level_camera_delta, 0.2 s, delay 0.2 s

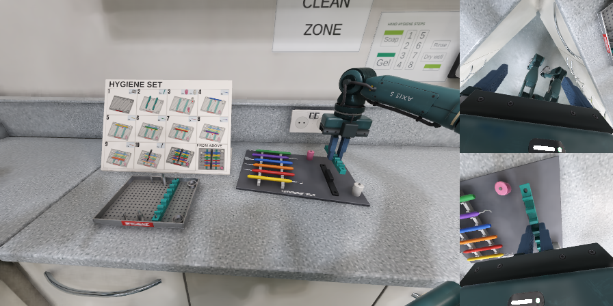R 313 267 489, 0 100 1, 98 0 -18, 13. L -321 173 82, 0 100 0, 80 0 60, 110. Base. Head -19 28. Camera 1218, 0 47 88, 100 0 0

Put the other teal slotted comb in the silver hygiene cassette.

R386482476499498500487 L500500500 B500500500
